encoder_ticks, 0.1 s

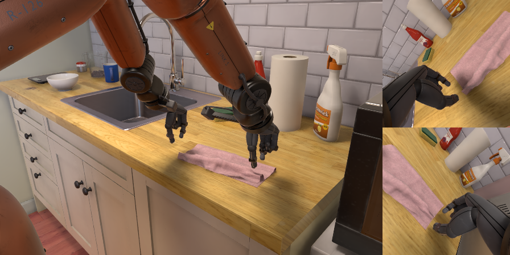R joints -24 66 -22 77 28 7 -30, 641 -3 64, 1 1 -100, 95 30 1, 17, tips 13 19 104, 13 60 105, 5 36 62, -8 34 56. L joints -32 60 -50 106 -37 -11 64, 562 213 65, 0 0 -100, -95 -32 0, 13, tips 13 -21 104, 13 -58 105, 5 -37 62, -9 -34 56. Torso joints 229. Camera 179 -418 385, 52 77 -37, 82 -57 -2
1771,2799,1792,2924,2368,2127,1704,17,13,19,104,13,60,105,5,36,62,-8,34,56,1688,2727,1478,3253,1629,1928,2775,13,13,-21,104,13,-58,105,5,-37,62,-9,-34,56,229

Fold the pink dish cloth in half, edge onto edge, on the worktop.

1762,2761,1784,2953,2361,2140,1704,16,13,19,104,13,59,105,5,37,62,-8,34,56,1680,2681,1477,3278,1613,1945,2761,13,13,-22,104,13,-57,105,5,-37,62,-9,-34,55,229
